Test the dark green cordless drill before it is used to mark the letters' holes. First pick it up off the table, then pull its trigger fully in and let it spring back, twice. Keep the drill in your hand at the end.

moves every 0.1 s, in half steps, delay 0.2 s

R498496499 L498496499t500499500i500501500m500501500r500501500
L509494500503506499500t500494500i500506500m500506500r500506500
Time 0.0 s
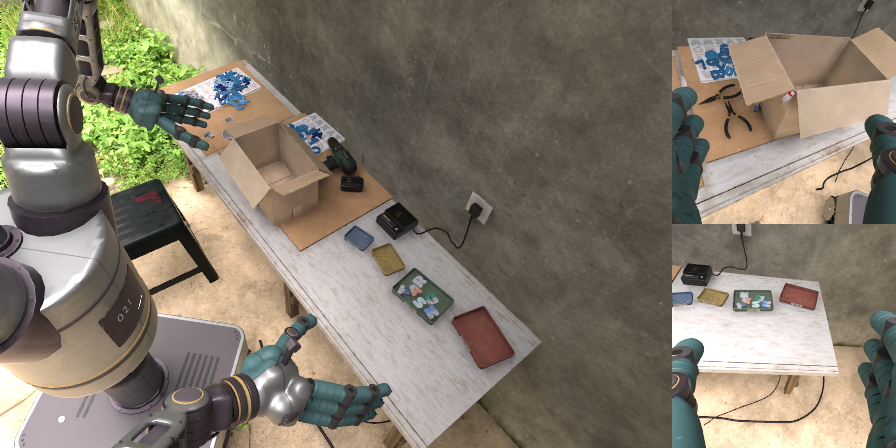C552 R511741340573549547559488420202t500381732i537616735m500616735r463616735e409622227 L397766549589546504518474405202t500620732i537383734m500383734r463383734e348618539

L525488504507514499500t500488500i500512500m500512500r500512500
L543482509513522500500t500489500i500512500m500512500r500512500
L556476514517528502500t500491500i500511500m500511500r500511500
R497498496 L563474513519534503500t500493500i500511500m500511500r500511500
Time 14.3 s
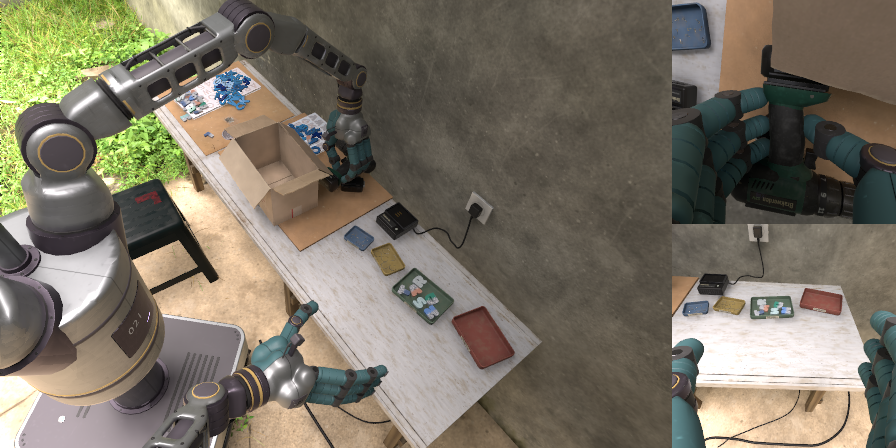C552 R513757357573541555562497421202t500381732i537616735m500616735r463616735e415653228 L523796534500597476424515564036t500535731i537469734m500470734r463472735e452643500

R503490556513496498500 L557470412487478504500e531524471
R504490556513496498500 L555466412483480507500e531534476
R503494554513496498500 L550464409481480510500e526540480
R503492554513496496500 L540460406477480513500
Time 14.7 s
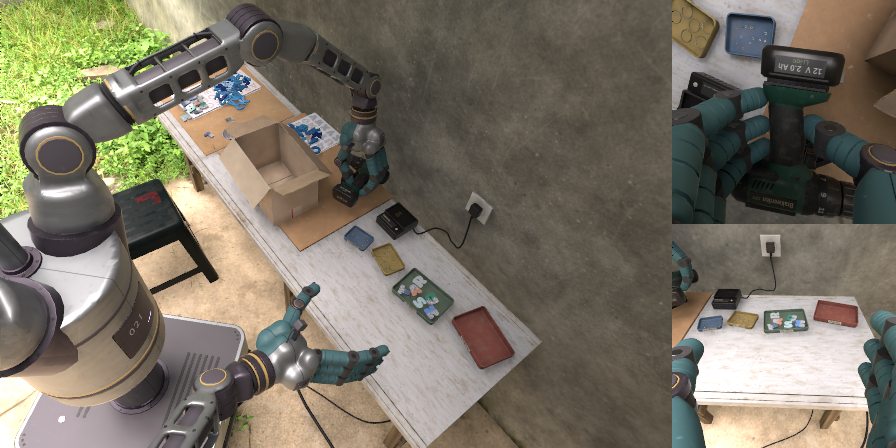C552 R514756371571535561564503423202t500381732i537616735m500616735r463616735e420665231 L538792514502595468413518547036t500535731i537469734m500470734r463472735e459646491

R502496553513496498500 L532454408475480514500
R503494556513496498500 L519450413474482516500
R504492556511496497500 L510444417473482517500
R503492556513496498500 L499442420473484517500
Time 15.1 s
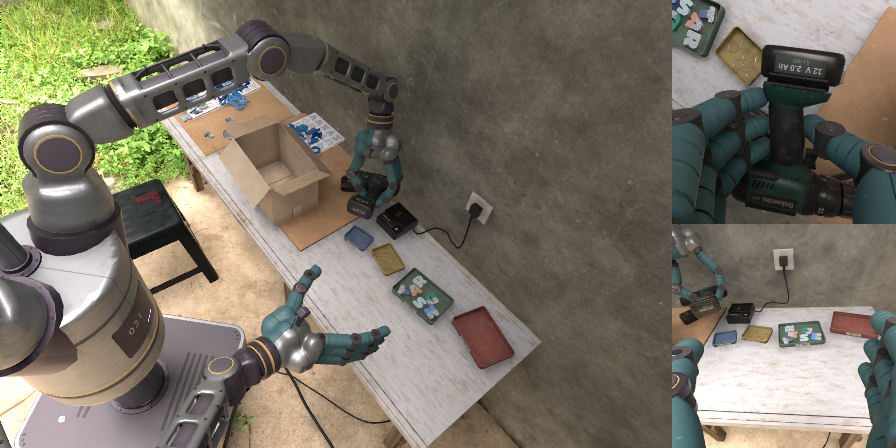C552 R516755381570529565566507425202t500381732i537616735m500616735r463616735e423674233 L545787497499589454407516533036t500535731i537469734m500470734r463472735e462652489

R503492554513496498500 L488440424474484520500
R503492554513496498500 L477436427473484522500
R503492556511496497500 L470430428475484523500
R503494556511498497500 L461428432475484523500e502486501
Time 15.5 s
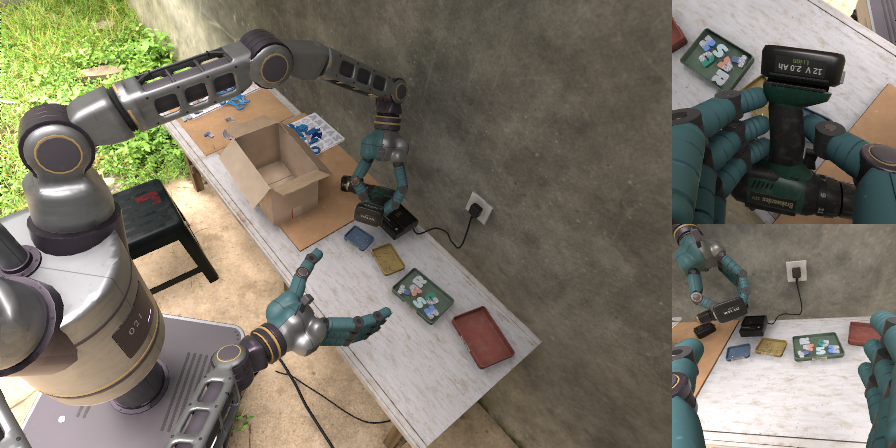C552 R517754393569523569568512428202t500381732i537616735m500616735r463616735e426685237 L546777480494578438402508519036t500535731i537469734m500470734r463472735e463655488

R501494555513498498500 L456426434475484525500e499478502
R503494554513496498500 L449424437475484525500e494468508
R505486555513496496500 L445416442477484526500e488452514
R501494555513496498500 L442422452481484524500e485452512
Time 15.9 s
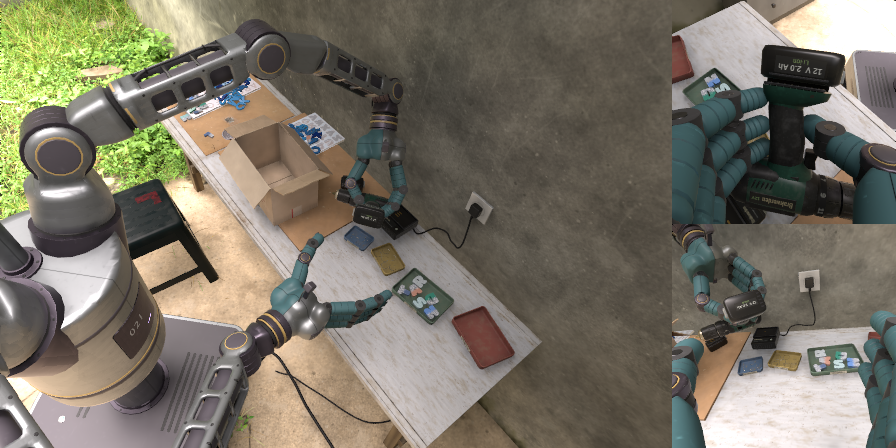C552 R518754405568516572570517430202t500381732i537616735m500616735r463616735e429697243 L540764466492565424400494506036t500535731i537469734m500470734r463472735e461649489

R501494555513498498500 L445428458483486523500e483456511
R503496554511498497500 L453438469485488519500e484466510
R504490556511496497500 L461440475487490516500e489470508
R504494552510496498500 L466454482491492513500
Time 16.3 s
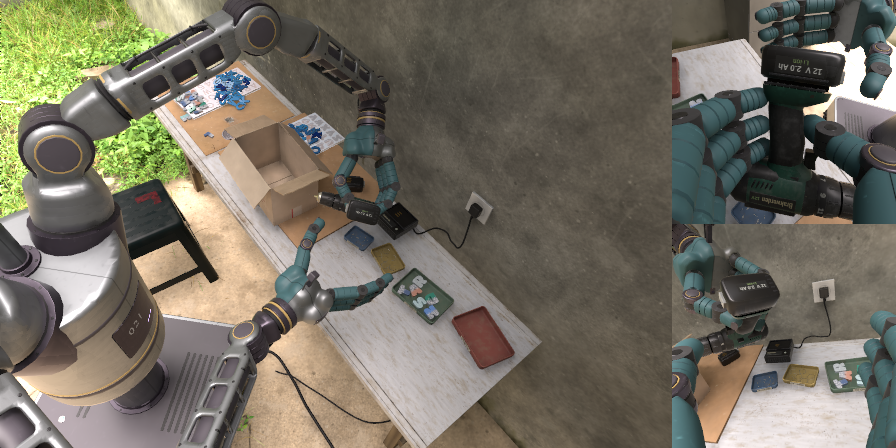C552 R519752416566508575572522434202t500381732i537616735m500616735r463616735e430710250 L530750455493552415402479495036t500535731i537469734m500470734r463472735e456635491

R504494549512498499500 L473464486494494512500
R501494541510498498500 L483476493
R500496534508498497500
R500494525505498498500
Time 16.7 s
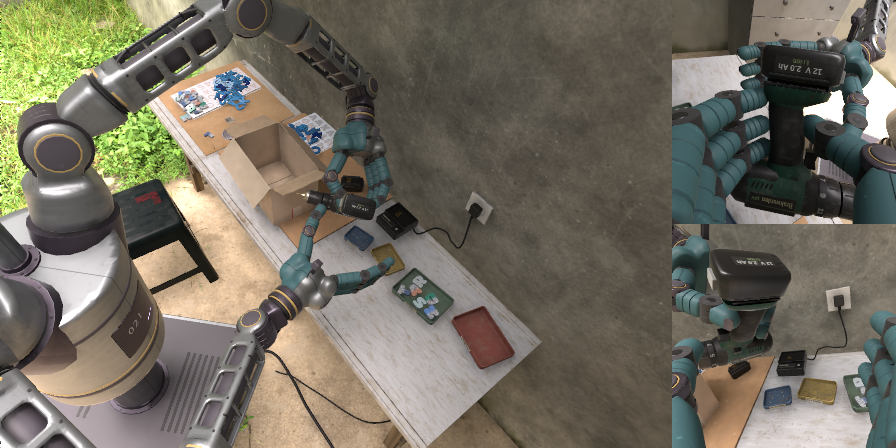C552 R520751428564502577574525438202t500381732i537616735m500616735r463616735e430721258 L524742450496545411405470490036t500535731i537469734m500470734r463472735e452626493

R500494518504500500500
R498494508 L496492498
R497496501 L496492498501500503500
hold
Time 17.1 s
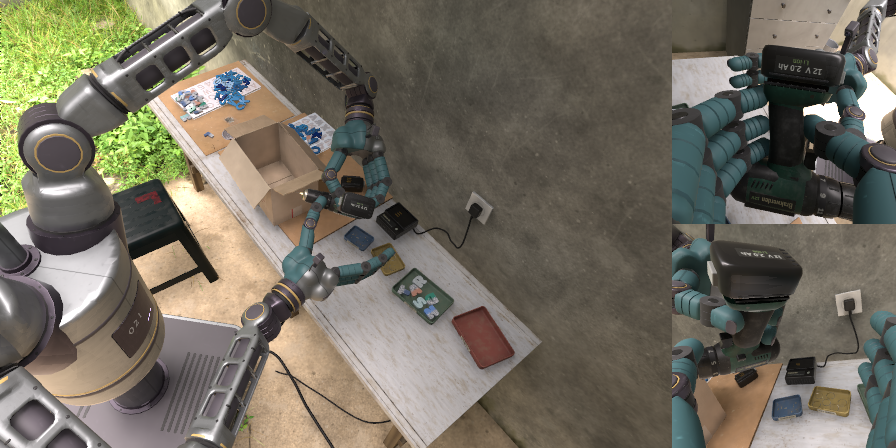C552 R521751434563498578575528440202t500381732i537616735m500616735r463616735e430728264 L523741450495544410405469490036t500535731i537469734m500470734r463472735e452626493

L496492498501500503500
hold
hold
R496494498
R495492497
